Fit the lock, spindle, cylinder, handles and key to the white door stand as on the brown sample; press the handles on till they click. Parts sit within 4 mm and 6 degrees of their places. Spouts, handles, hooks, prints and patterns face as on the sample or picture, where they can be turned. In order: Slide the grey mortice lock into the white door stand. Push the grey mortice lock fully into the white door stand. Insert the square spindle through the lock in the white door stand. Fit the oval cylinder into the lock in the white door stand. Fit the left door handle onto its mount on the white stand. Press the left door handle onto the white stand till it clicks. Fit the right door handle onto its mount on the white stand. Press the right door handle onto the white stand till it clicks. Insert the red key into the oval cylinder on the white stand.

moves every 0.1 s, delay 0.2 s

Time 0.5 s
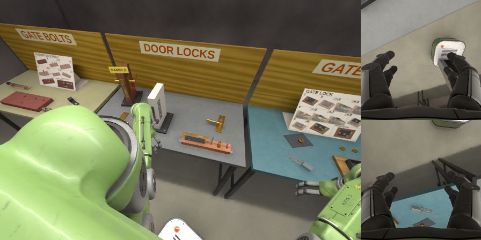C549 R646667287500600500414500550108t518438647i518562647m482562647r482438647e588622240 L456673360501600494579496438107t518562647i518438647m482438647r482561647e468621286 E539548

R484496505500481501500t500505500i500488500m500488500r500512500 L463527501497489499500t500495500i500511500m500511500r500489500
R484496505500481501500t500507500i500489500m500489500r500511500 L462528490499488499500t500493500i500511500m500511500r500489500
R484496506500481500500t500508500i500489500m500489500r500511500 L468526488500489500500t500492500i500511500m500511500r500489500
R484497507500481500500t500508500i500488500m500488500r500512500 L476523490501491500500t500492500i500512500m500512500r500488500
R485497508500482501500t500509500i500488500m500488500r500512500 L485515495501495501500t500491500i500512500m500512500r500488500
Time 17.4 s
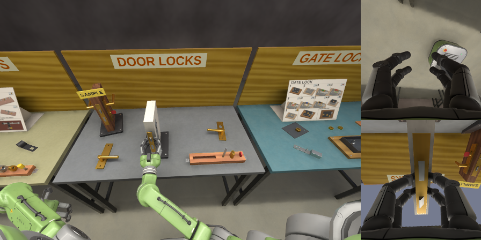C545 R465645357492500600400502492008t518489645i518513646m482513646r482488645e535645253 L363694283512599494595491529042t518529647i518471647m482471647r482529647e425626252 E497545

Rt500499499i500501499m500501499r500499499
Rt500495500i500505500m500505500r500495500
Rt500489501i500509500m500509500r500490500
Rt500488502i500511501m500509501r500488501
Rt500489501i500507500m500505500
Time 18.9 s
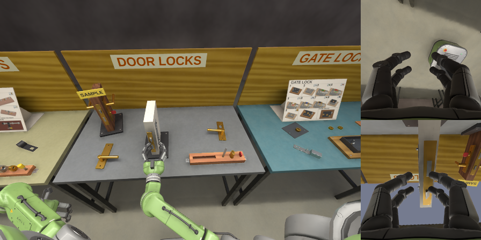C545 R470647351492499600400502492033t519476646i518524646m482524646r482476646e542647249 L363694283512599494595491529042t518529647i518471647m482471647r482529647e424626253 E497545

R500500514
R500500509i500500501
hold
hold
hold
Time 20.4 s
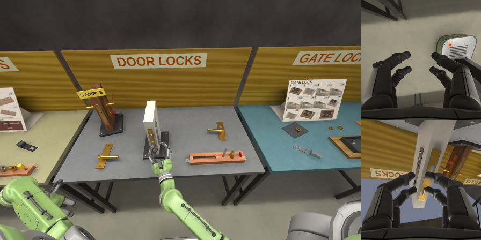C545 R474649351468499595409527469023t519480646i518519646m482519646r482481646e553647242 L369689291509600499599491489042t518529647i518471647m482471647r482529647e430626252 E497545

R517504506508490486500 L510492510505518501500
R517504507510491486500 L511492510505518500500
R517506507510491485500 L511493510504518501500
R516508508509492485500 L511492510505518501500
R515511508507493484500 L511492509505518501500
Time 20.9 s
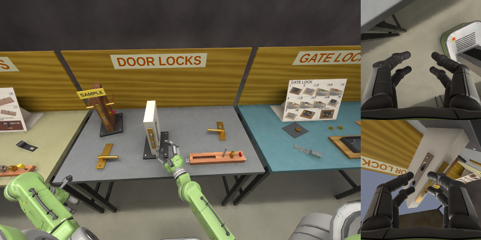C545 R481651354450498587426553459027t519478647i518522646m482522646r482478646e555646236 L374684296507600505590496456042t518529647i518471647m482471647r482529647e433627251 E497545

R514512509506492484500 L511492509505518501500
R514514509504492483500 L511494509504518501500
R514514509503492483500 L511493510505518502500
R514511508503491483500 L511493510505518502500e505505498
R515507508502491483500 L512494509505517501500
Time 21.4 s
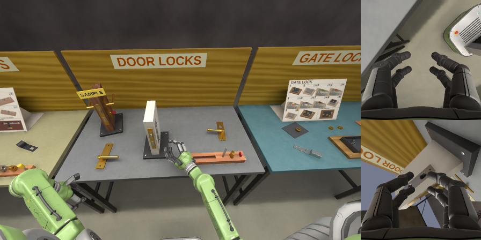C545 R489657359438504578452577458028t519478647i518522646m482522646r482478646e552645237 L380680302507599511570502429042t518529647i518471647m482471647r482529647e437627250 E497545

R516504507501491483500 L511494509505518501500
R517500505501490483500 L511494510505518502500
R518497504501490483500 L511495510505518502500
R520496503501490484500 L511495510505517502500
R522495502500490483500 L511495510506517502500
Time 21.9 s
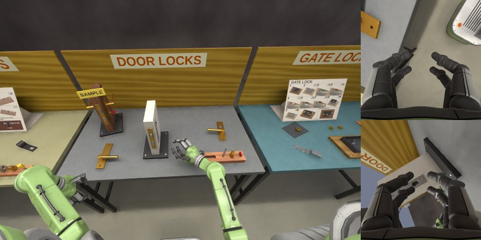C545 R497660362429521567485589456028t519478647i518522646m482522646r482478646e550644244 L386676307508598517543512411042t518529647i518471647m482471647r482529647e439629249 E497545

R524494501500491483500 L511496509505517502500
R526493501499491483500 L509498507504515502500
R527494500498491483500 L507498506504511501500
R528493499498491483500 L504499503502506500500
R529493499498490483500
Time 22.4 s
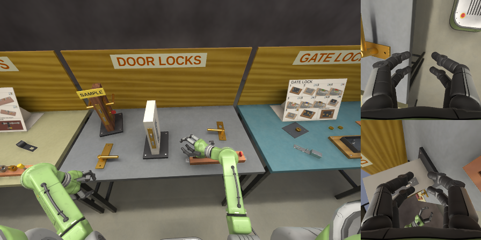C545 R509658363428543555520588457028t519478647i518522646m482522646r482478646e551642253 L391674313511597523514521403042t518529647i518471647m482471647r482529647e441630248 E497545

R529492499498490483500
R529492499497490483500
R530492498496489484500
R529491498496489484500
R529490497496489484500
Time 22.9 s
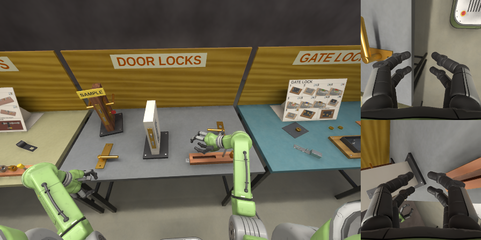C545 R524655363437566541552575460028t519478647i518522646m482522646r482478646e553637264 L392674313512596524508523403042t518529647i518471647m482471647r482529647e441630248 E497545

R529490497496488484500
R529490496495488485500
R529490496495488485500
R528491495495488485500
R527493493495488485500
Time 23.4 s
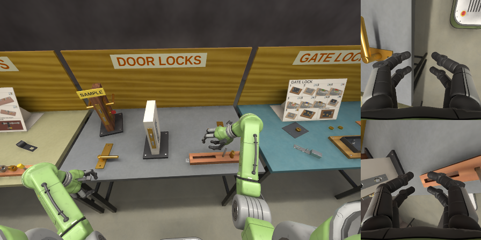C545 R540650361451584524578554469028t519478647i518522646m482522646r482478646e557628276 L392674313512596524509523403042t518529647i518471647m482471647r482529647e441630248 E497545

R526494492494488485500
R525496490493488486500
R523499489493488486500
R521502488493489486500
R517505489492489486500
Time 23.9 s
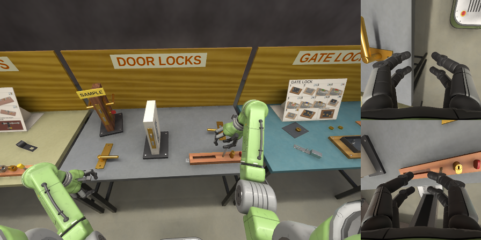C545 R555647357472596507594529484028t519478647i518522646m482522646r482478646e559617283 L392674313512596524509523403042t518529647i518471647m482471647r482529647e441630248 E497545

R512507491491489486500
R506508494492491488500
R502507497494493491500 L500500500
R500504498497496495500
hold
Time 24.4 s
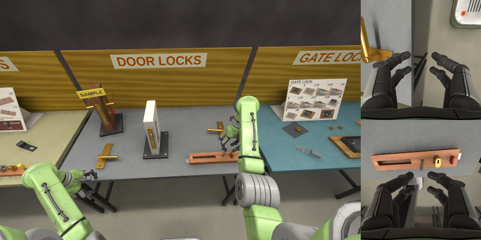C545 R564649352496599489600504501028t519478647i518522646m482522646r482478646e556607285 L392674313512596524509523403042t518529647i518471647m482471647r482529647e441630248 E497545

hold
hold
hold
hold
R499501499
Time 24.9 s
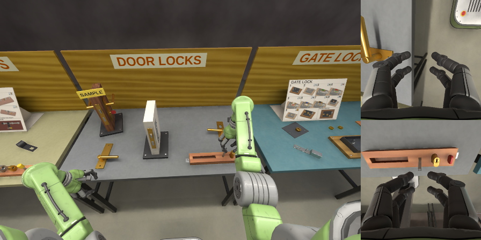C545 R564650352501599487600500505028t519478647i518522646m482522646r482478646e555607286 L392674314512596524509523403042t518529647i518471647m482471647r482529647e441630248 E497545

R499501499
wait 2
R500510500500499500500t500505500i500496500m500496500r500504500
R500519500e499510501
R500523500t500505500i500496500m500496500r500504500e499509499
R500520499t500505500i500496500m500496500r500504500e499506498
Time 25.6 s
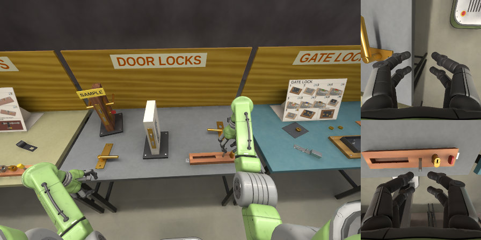C545 R564652352501599487600500505026t519479647i518521646m482521646r482479646e555608286 L392674314512596524509523403042t518529647i518471647m482471647r482529647e441630248 E497545

R500512499t500505500i500496500m500496500r500504500e499504499
Rt500505500i500496500m500496500r500504500e500502500
Rt500505500i500495500m500496500r500504500
Rt500505500i500496500m500496500r500504500
Rt500505500i500495500m500496500r500504500
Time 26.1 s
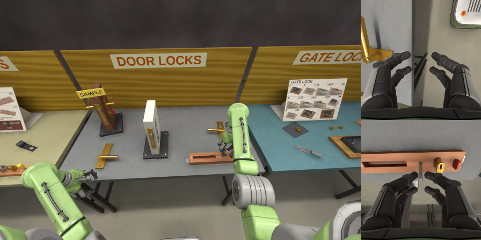C545 R564660352501599486600500505011t519488647i518515646m482515646r482485646e555611285 L392673314512596524509523403042t518529647i518471647m482471647r482529647e440629248 E497545

Rt500500499i500500499m500496500r500504500
Rt500499499i500500499m500496500r500504500
Rm500496500r500504500
Rm500495500r500504500
Rm500499500r500501500
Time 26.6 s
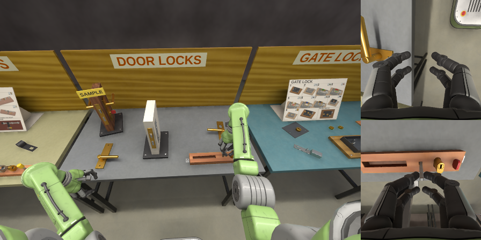C545 R564660352501599486600500505007t519490647i518513646m482509646r482491646e555611285 L392673314512596524509523403042t518529647i518471647m482471647r482529647e440629248 E497545

Rt500517492i500476488m500477487r500523487
Rt500532479i500456469m500458466r500542466
Rt500540468i500448452m500450448r500550448
Rr500549449
Rm500452450r500548450
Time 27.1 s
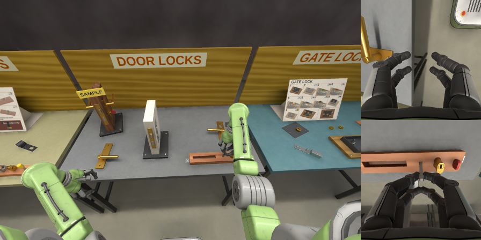C545 R564660352501599486600500505001t519493645i518510645m482504645r482495645e555611285 L392673314512596524509523403042t518529647i518471647m482471647r482529647e440629248 E497545

R500498499r500548451
R500487499t500537470
R500476499500499500500e500477500 Le500501500
R500475499502497503500
R499481500505495506500
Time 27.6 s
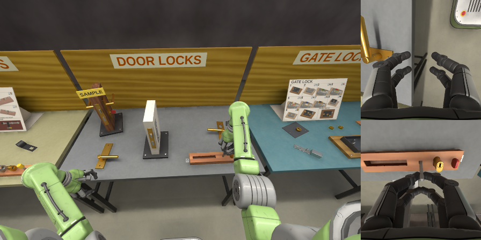C545 R563656352501599487600500506000t519494645i518510645m482504645r482496645e555610285 L392673314512596524509523403042t518529647i518471647m482471647r482529647e440629248 E497545

R497489503508492509500
R494492507510490511500
R489496509510489512500
R486498511510490512500
R484500512510490512500
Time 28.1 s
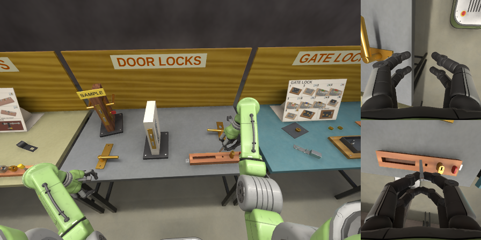C545 R561649354488599498597512520000t519494645i518510645m482504645r482496645e556607282 L392674314512596524509523403042t518529647i518471647m482471647r482529647e440631249 E497545

R483500512510489512500
R482500511510489512500
R482499510510489512500
R481499510510489512500
R480499509511489513500
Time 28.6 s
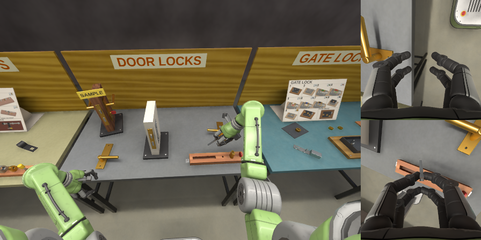C545 R551649361466593510587527541000t519494645i518510645m482504645r482496645e558611282 L392674314512596524509523403042t518529647i518471647m482471647r482529647e440631248 E497545

R480499508511490513500
R480498508510490512500
R479497508510490512500
R479497507510489512500
R479497506511489513500
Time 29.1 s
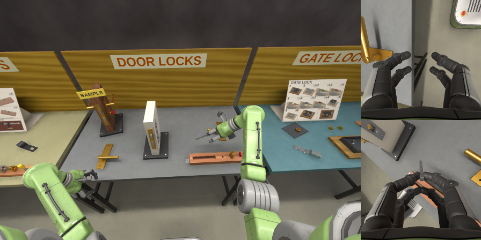C545 R540648367444581518570535563000t519494645i518510645m482504645r482496645e559615282 L392674314512596524509523403042t518529647i518471647m482471647r482529647e440631248 E497545

R479497506511490513500
R479497505511490512500
R478496505510490512500
R478496505510490512500
R478496504511490513500
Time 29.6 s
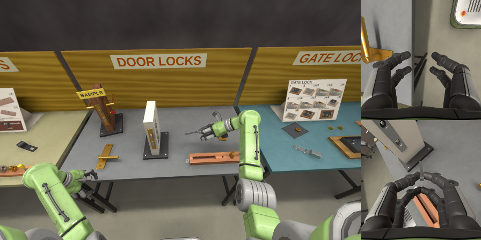C545 R528646370424562518547534581000t519494645i518510645m482504645r482496645e559618284 L392674314512596524509523403042t518529647i518471647m482471647r482529647e440631248 E497545

R478496504511490513500
R477497504511490512500
R477497504511490512500
R477497504511490512500
R477497504511490512500
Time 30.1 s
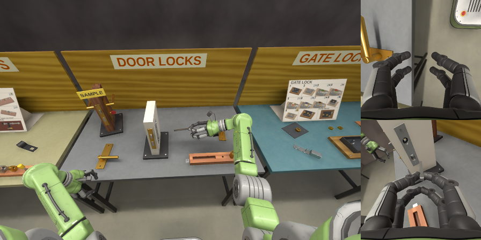C545 R515643373410541512524525594000t519494645i518510645m482504645r482496645e559620289 L392674314512596524509523403042t518529647i518471647m482471647r482529647e440631248 E497545

R477498504511490512500
R477498503511490513500
R477499502510491512500
R480500500509493510500
R485500499507494508500
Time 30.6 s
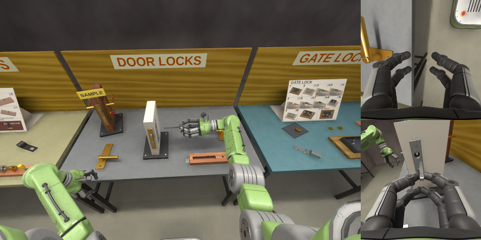C545 R503641375402518500502509600000t519494645i518510645m482504645r482496645e557618298 L392674314512596524509523403042t518529647i518471647m482471647r482529647e440631248 E497545

R492500499504497504500
R498500499502499501500
hold
Rt499537471i501449452
hold
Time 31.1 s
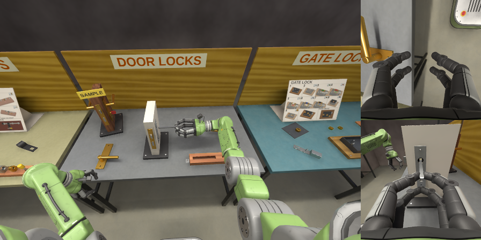C545 R497641375401509494494500600000t519494645i518510645m482504645r482496645e554616304 L392674313512596524509523403042t518529647i518471647m482471647r482529647e441631248 E497545

R500499499
R496499498500501500500
R488499496500502501500
R483500496500503501500
R483500497
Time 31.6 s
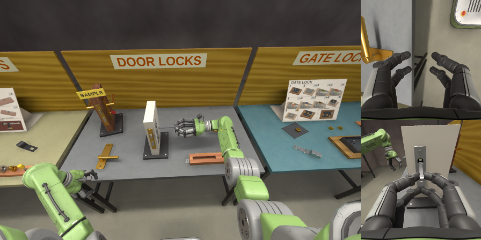C545 R496641375401509495495500600000t518494645i518510645m482504645r482496645e554616303 L392674313512596524509523403042t518529647i518471647m482471647r482529647e440631248 E497545

R484499498
R483500498
R479501497
R476500497
R475499497
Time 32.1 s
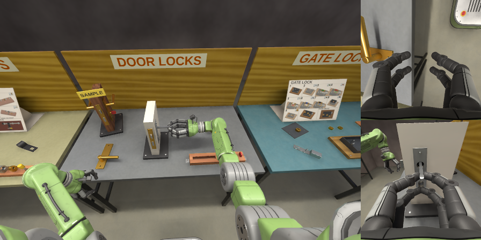C545 R486641374400508497497500600000t518494645i518510645m482504645r482496645e550619300 L392674314512596524509523403042t518529647i518471647m482471647r482529647e440631248 E497545

R476500498
R482500498
R491500499
hold
hold
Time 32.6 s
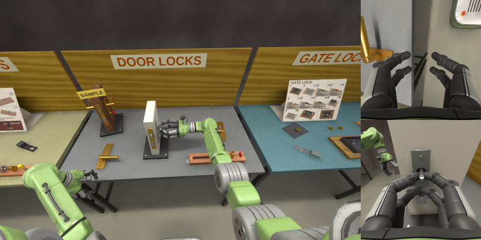C545 R475641373400508497497500600000t518494645i518510645m482504645r482496645e545619300 L392674314512596524509523403042t518529647i518471647m482471647r482529647e441631248 E497545

hold
hold
hold
R501499499
hold
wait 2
